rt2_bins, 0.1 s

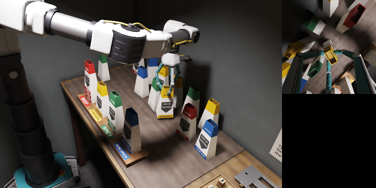R 606 -323 973, 0 0 -100, -100 -8 0, 34, tips 0 -23 199, 22 13 200, -20 10 199. Base. Camera -37 -1039 1616, 46 67 -58, 84 -55 3

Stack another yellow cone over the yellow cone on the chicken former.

0 118 134 142 128 128 128 226 128 128 128 128 127 127 128 129 128 128 128 128
